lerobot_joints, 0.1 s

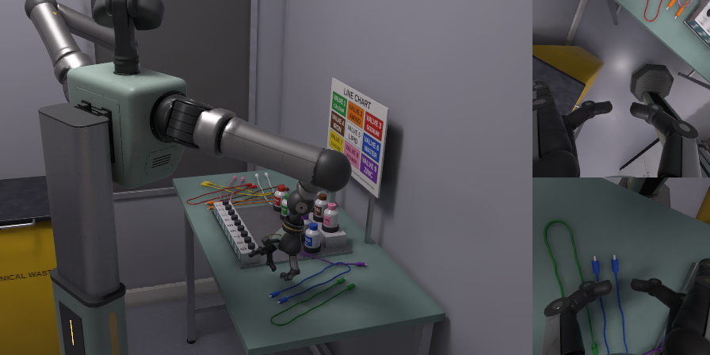R joints 67 70 -100 117 -67 -7 50, 311 -320 68, -20 14 -97, 13 98 12, 24, tips 0 -21 129, 23 102 129, 0 20 131, -23 102 129. L joints -2 124 -7 131 -60 20 -136, 355 429 316, 0 0 -100, 0 -100 0, 23, tips 0 21 129, 23 -100 131, 0 -19 131, -23 -100 131. Torso joints 880. Base. Camera -818 -1281 993, 69 62 -39, 68 -73 3
{"right_j1.pos": 66.9, "right_j2.pos": 70.5, "right_j3.pos": -100.0, "right_j4.pos": 117.3, "right_j5.pos": -67.1, "right_j6.pos": -7.2, "right_j7.pos": 50.1, "right_grip.pos": 19, "right_thumb_x.pos": 0.0, "right_thumb_y.pos": -21.4, "right_thumb_z.pos": 128.9, "right_index_x.pos": 23.0, "right_index_y.pos": 102.3, "right_index_z.pos": 129.4, "right_middle_x.pos": 0.0, "right_middle_y.pos": 20.0, "right_middle_z.pos": 130.5, "right_ring_x.pos": -23.0, "right_ring_y.pos": 102.3, "right_ring_z.pos": 129.4, "left_j1.pos": -1.9, "left_j2.pos": 124.2, "left_j3.pos": -7.4, "left_j4.pos": 130.7, "left_j5.pos": -59.9, "left_j6.pos": 19.6, "left_j7.pos": -135.7, "left_grip.pos": 18, "left_thumb_x.pos": 0.0, "left_thumb_y.pos": 21.0, "left_thumb_z.pos": 129.1, "left_index_x.pos": 23.0, "left_index_y.pos": -100.5, "left_index_z.pos": 131.1, "left_middle_x.pos": 0.0, "left_middle_y.pos": -19.5, "left_middle_z.pos": 130.9, "left_ring_x.pos": -23.0, "left_ring_y.pos": -100.5, "left_ring_z.pos": 131.1, "t1.pos": 879.6, "forward.pos": 0.0, "left.pos": 0.0, "turn_left.pos": 0.0}

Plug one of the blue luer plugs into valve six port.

{"right_j1.pos": 65.7, "right_j2.pos": 69.6, "right_j3.pos": -100.4, "right_j4.pos": 115.3, "right_j5.pos": -65.8, "right_j6.pos": -7.5, "right_j7.pos": 48.8, "right_grip.pos": 19, "right_thumb_x.pos": 0.0, "right_thumb_y.pos": -21.0, "right_thumb_z.pos": 129.3, "right_index_x.pos": 23.0, "right_index_y.pos": 101.9, "right_index_z.pos": 130.5, "right_middle_x.pos": 0.0, "right_middle_y.pos": 19.8, "right_middle_z.pos": 130.4, "right_ring_x.pos": -23.0, "right_ring_y.pos": 101.9, "right_ring_z.pos": 130.5, "left_j1.pos": -2.0, "left_j2.pos": 124.3, "left_j3.pos": -7.3, "left_j4.pos": 130.7, "left_j5.pos": -59.9, "left_j6.pos": 19.6, "left_j7.pos": -135.6, "left_grip.pos": 18, "left_thumb_x.pos": 0.0, "left_thumb_y.pos": 21.3, "left_thumb_z.pos": 128.9, "left_index_x.pos": 23.0, "left_index_y.pos": -103.5, "left_index_z.pos": 128.2, "left_middle_x.pos": 0.0, "left_middle_y.pos": -19.6, "left_middle_z.pos": 130.4, "left_ring_x.pos": -23.0, "left_ring_y.pos": -103.5, "left_ring_z.pos": 128.2, "t1.pos": 879.5, "forward.pos": 0.1, "left.pos": 0.0, "turn_left.pos": 0.0}
